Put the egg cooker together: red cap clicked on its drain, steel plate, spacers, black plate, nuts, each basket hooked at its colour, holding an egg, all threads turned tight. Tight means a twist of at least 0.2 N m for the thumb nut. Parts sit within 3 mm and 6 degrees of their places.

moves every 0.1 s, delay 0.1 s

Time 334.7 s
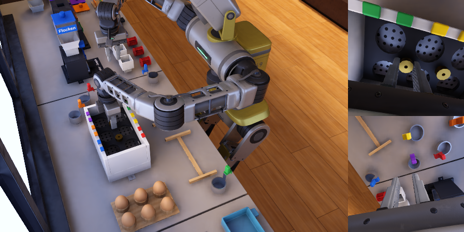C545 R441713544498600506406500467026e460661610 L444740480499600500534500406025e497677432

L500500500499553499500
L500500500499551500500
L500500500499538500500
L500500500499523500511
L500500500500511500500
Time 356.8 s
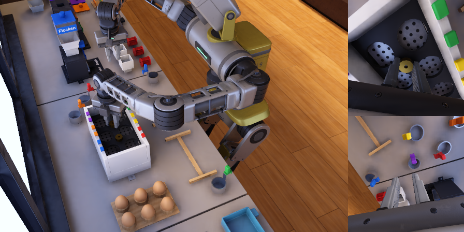C545 R441713544498600506406500467026e460662610 L444741479500600500594500465024e497677432

hold
hold
L500500500500502500512
hold
hold
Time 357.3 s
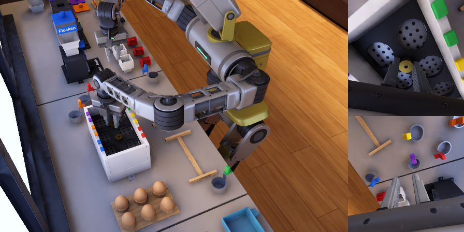C545 R441713544498600506406500467026e460662610 L444741479500600500593500464036e497677432

hold
L500499500
L500495500
L500488500
L500476500
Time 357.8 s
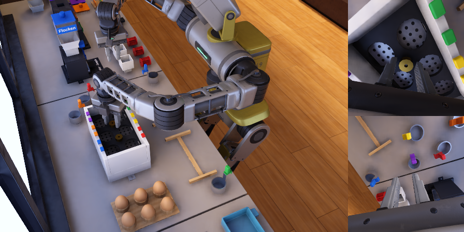C545 R441713544498600506406500467026e460662610 L444739479500600500593500463036e497677432

L500465500
L500460500
L500460500
L500465500
L500472500
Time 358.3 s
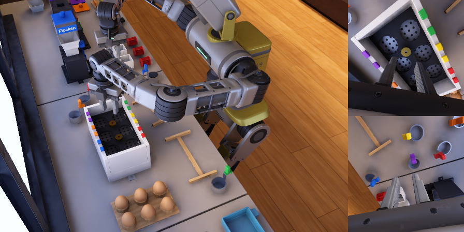C545 R441713544498600506406500467026e460662610 L444720479499600500593501463036e498668432

L500482500
L500489500
L500495500
hold
hold
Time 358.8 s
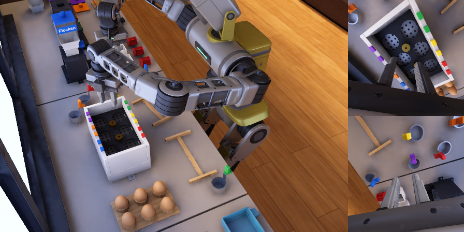C545 R441713544498600506406500467026e460662610 L444713479500600500593500463036e499664433

R500499500 L500500500
R500495500e500495500 L500495500e501493500
R500487500e500486500 L500487500e501484500
R500480500e500480500 L500480500e500479500
R500478500e500479500 L500478500e500479500
R500481500e500480500 L500481500e500481499
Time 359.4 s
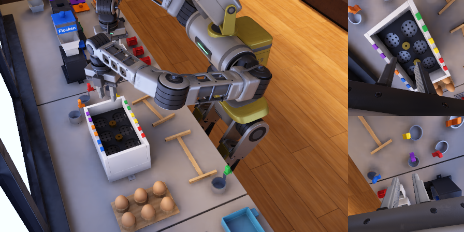C545 R441706544498600506406500467026e460656610 L444706480500600500593500463036e499658433

R500487500e500485500 L500487500e500486499
hold
hold
hold
hold
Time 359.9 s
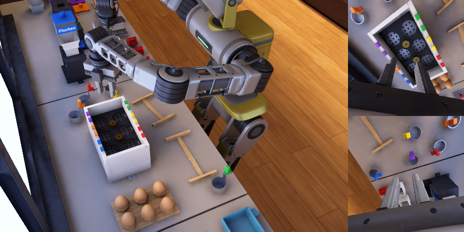C545 R441702544498600506406500467026e460650610 L444702480500600500593500463036e499652433

hold
R497505500499499500503 L504501498499497501500
R493513500498498499506 L510503494499493501500
R488525500497497499500 L519506489498486501500
R484536500496496499500 L527509485496479501500
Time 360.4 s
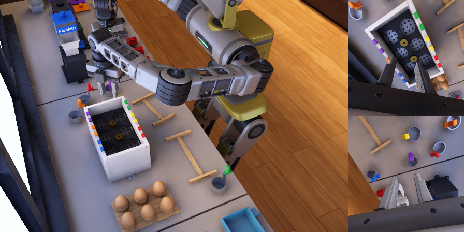C545 R439706544499600504406500465032e460652611 L447702478499600499595501470036e500652431

R488543500497497499500 L535511481494474500500
R494546501 L542513477494470500500
R498541500 L545513475494467499500
R500533500e497507498 L545514476494466498497
R500522500499500500500 L545514477494467497500
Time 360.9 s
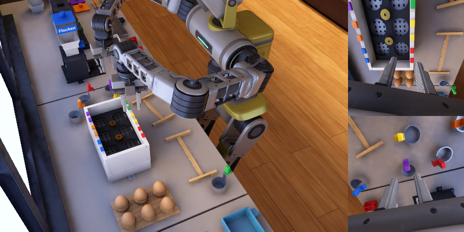C545 R434728544500600500407500462032e458660611 L468709466502599488597501524036e511650418

R500513500 L546513476494467496500
R500506500 L547513476494467496500e525499481
L547514478495467495500e527499481
L546513479496467495500
L546513479496466494500
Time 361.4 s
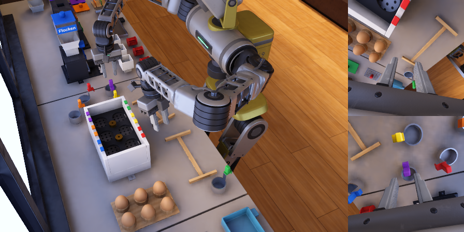C545 R434733544500600500407500462032e457662610 L494717453518597484565500576033e524650406

L546514479497467493500
L546514479498467493500
L546513480498467493500
L546513481499467493500
L545513481500468493500
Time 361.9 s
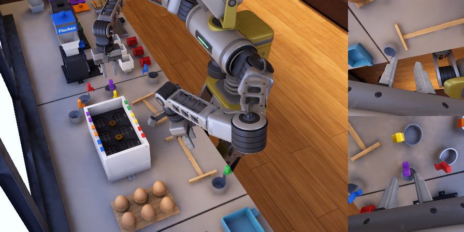C545 R434733544500600500407500462032e457662611 L519724442537593497507500600033e546657395

L544512481500469493500
L540511483501471494500
L534510485502474495500
L528509488502479496500
L522507491501484497500
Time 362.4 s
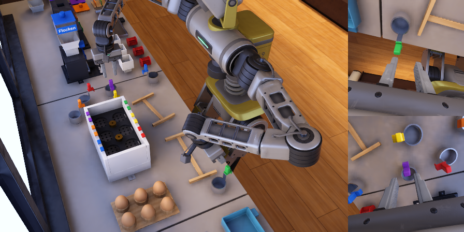C545 R434733544500600500407500462032e457662611 L540731433541588522454499589033e581668394

L514504494501489498500
L508502496500494498500
L503501498500498499500
hold
hold
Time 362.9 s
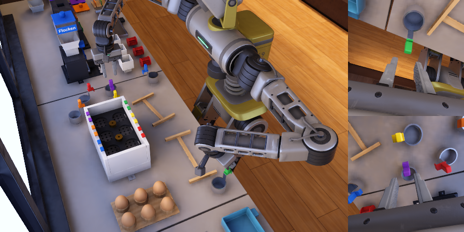C545 R434733544500600500407500462032e457662610 L546732430540587529442500581033e593673398

R499507500
R498514500
R498522500
R499525500
R500521500
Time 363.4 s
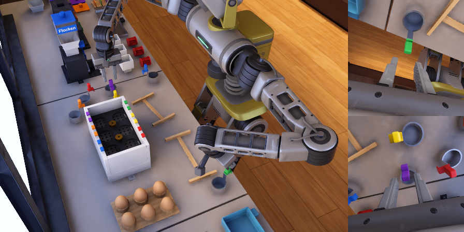C545 R434740544500600500407500462032e456664609 L546732430540587529442500581033e593673398

R500513500
R500506500
R500502500501500500468
hold
R500500500500500500500
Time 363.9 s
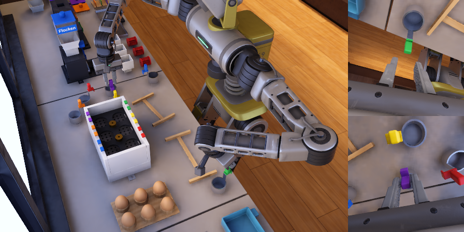C545 R434746544500600501407500462015e455666608 L546732430540587529442500581033e593673398

hold
R500498500
R500492500
R500484500
R500471498500501500500e503488503
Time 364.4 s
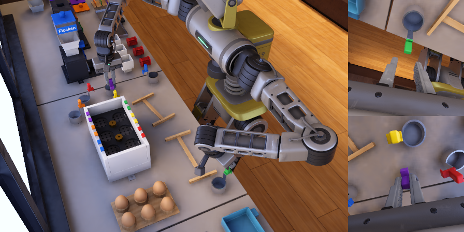C545 R434743544500600500407500462015e455666608 L546732430540587529442500581033e593673398

R500459495500503500500e503483502
R499453488500508500500e500481496
R497454482500513500500
R495460472501519500500 L500500500
R495467463500525500500
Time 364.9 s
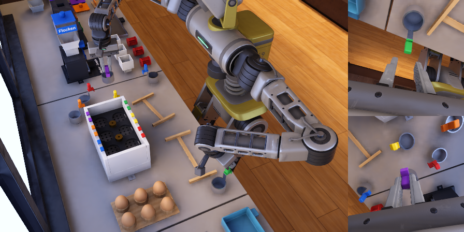C545 R433721538500600500403500477015e456657607 L546732430540587529442500581033e593673398

R494477456500530500500
R493484453500533501500
R493488451500534501500e490485454
R493489451499534500500
R493489451499535500500
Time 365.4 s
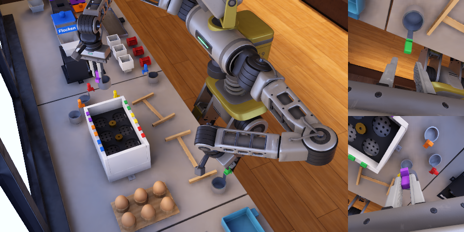C545 R429710513500600501406500535015e448649585 L546732430540587529442500581033e593673398

R493490452500535501500
R493490454500532501500
R494491458500529500500
R495494465500525500500
R496499472500520501500
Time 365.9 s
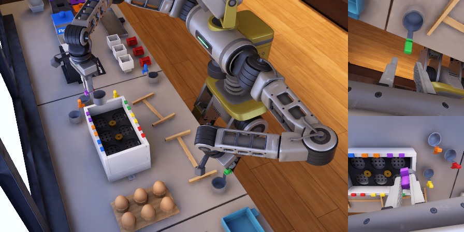C545 R426705488501600501443500582015e448646558 L546732430540587529442500581033e593673398

R497511482499513501500
R498523490499508500500
R499531496
R500531499
R500523500
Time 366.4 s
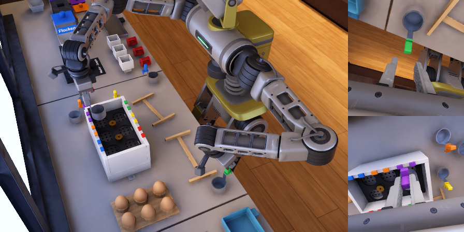C545 R425715481500600500459500591015e448650548 L546732430540587529442500581033e593673398

R500514500
R500506500
hold
R500500501
hold
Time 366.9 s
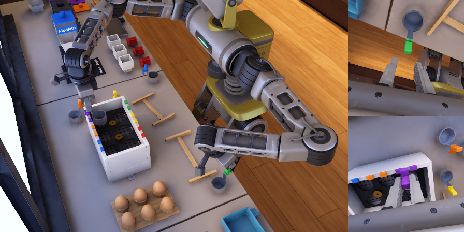C545 R425720481500600500459500591015e448654548 L546732430540587529442500581033e593673398

hold
R500501501
R500502502
R500505501
R500508500
R500510500
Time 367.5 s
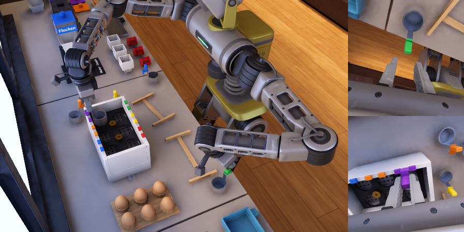C545 R425722481500600500459500591015e447654549 L546732430540587529442500581033e593673398

R500510500
R500509500e500502498
R500508500e501499498
R500506500e500501498
R500505500
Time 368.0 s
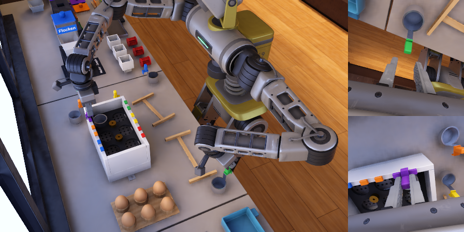C545 R425727481500600500459500591015e447656548 L546732430540587529442500581033e593673398

R500503500
R500502500
hold
hold
R500500500500500500511
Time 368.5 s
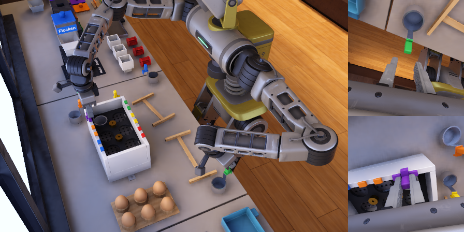C545 R425729481500600500459500591015e447657548 L546732430540587529442500581033e593673398

hold
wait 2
R500499500
R500494500
R500487500
R500479500
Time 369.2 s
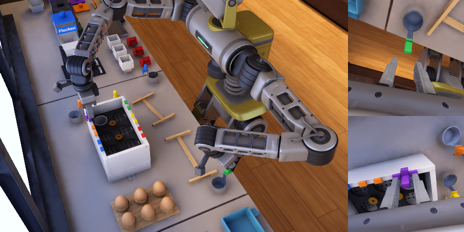C545 R425728481500600500459500591026e447656548 L546732430540587529442500581033e593673398

R499476501
R497482506
R493492513500500500503
R487503523
R482510531
